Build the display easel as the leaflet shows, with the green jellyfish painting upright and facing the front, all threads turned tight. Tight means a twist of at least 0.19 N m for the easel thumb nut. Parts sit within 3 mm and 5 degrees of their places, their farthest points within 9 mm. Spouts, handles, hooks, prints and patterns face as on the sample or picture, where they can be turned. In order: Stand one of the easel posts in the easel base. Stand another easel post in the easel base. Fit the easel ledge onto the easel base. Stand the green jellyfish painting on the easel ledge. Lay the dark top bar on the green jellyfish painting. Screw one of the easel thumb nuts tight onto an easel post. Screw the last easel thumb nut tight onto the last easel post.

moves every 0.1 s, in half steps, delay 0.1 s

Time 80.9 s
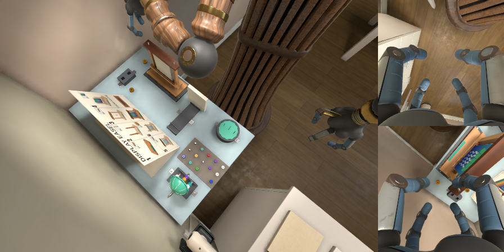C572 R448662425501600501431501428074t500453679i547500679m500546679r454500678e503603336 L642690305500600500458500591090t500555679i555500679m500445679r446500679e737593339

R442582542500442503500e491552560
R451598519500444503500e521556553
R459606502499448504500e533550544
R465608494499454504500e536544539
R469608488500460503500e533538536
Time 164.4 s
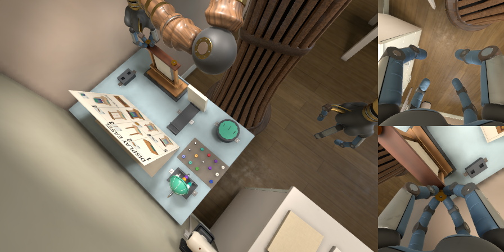C572 R449669410500600499427501568020t500479678i520500677m501519677r481501678e512590330 L642680305500600500458500591090t500555679i555500679m500445679r446500679e737583340

R499498502501610498500
R499498502502608501500i489501495
R500498503502608501500
R500498503501608498500e427410491
R500498503501608498500
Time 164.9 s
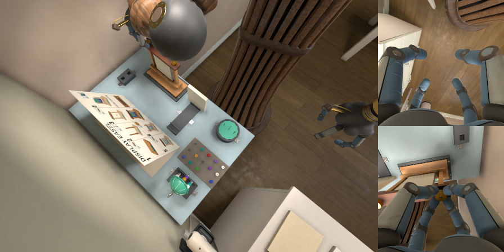C572 R449670410500600499522501598020t500479678i520500678m501519677r481501678e492567323 L642680305500600500458500591090t500555679i555500679m500445679r446500679e737583340

R499498502500610500500
R500498503500610500500e429412515
R500498503501608498500
R499498502501608498500
R500498500500610500500i489501494m499490495r513498493
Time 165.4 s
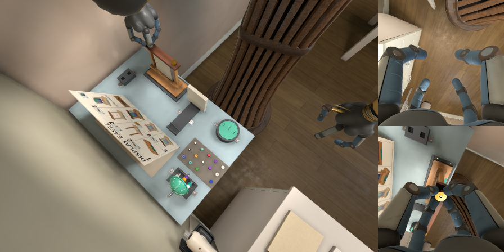C572 R449670410500600499595500530020t500479678i520500678m501519677r481501678e471544327 L642680305500600500458500591090t500555679i555500679m500445679r446500679e737583340

R500498503500610500500e431420547
R500498503501608498500
R500498503501608498500
R500498503500602500500
R500498503500562500500
